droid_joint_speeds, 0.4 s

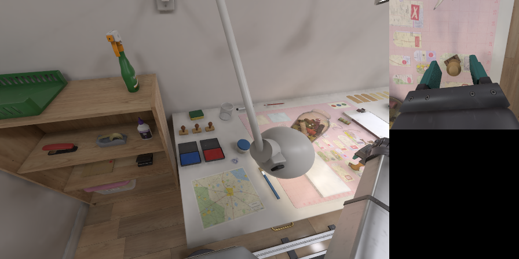R joints -29 189 194 -14 -62 -160, 831 386 67, 52 4 -85, 20 -98 7, 60. Torso joints 505. Base. Camera -30 247 631, 12 65 -75, 98 -19 0

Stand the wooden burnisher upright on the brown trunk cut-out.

[0.00, -0.003, -0.003, -0.03, 0.04, 0.02, 0.36, 0.103, 0.000, 0.000, 0.000]
